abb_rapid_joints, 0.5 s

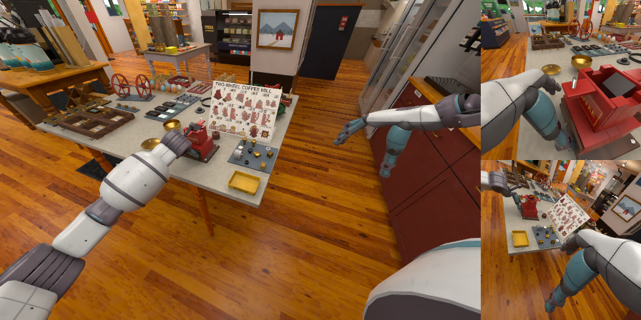R joints -3 54 65 140 83 -94 18, 393 -478 289, 3 11 -99, 100 5 3, 119, tips 21 -14 152, 34 129 154, 9 130 155. L joints 77 21 -59 90 11 -81 108, 886 2 59, 36 -36 -86, -71 -70 0, 119, tips 19 11 151, 34 -130 154, 9 -130 154. Torso joints 453. Base. Head -22 44. Camera 205 -30 594, 67 -27 -69, -37 -93 0
T_ROB_R: MoveAbsJ [-3.1,54.0,65.0,140.0,83.0,-93.7,18.0], vmax, fine, tool0;
T_ROB_R: g_MoveTo 119.0;
T_ROB_R: Set_thumb [21.3,-13.6,151.9];
T_ROB_R: Set_index [33.9,129.4,153.7];
T_ROB_R: Set_middle [9.1,130.2,154.5];
T_ROB_L: MoveAbsJ [77.0,20.8,-58.5,90.1,11.1,-81.3,108.3], vmax, fine, tool0;
T_ROB_L: g_MoveTo 119.0;
T_ROB_L: Set_thumb [19.0,11.2,151.1];
T_ROB_L: Set_index [33.6,-129.7,153.7];
T_ROB_L: Set_middle [9.3,-130.4,154.4];
Set_torso [452.9];
Set_base [0.0,0.0,0.0];
Set_head [-21.9,43.9];

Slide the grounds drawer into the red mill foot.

T_ROB_R: MoveAbsJ [7.0,55.3,50.0,136.3,80.1,-89.3,19.0], vmax, fine, tool0;
T_ROB_R: Set_thumb [21.2,-13.5,151.9];
T_ROB_R: Set_index [33.1,129.5,153.6];
T_ROB_R: Set_middle [8.7,130.2,154.5];
T_ROB_L: MoveAbsJ [77.1,20.4,-58.5,89.6,10.6,-81.7,109.0], vmax, fine, tool0;
T_ROB_L: g_MoveTo 117.4;
T_ROB_L: Set_thumb [26.4,7.6,152.3];
T_ROB_L: Set_index [33.6,-129.8,153.7];
T_ROB_L: Set_middle [9.4,-130.6,154.4];
Set_base [0.1,0.1,0.0];
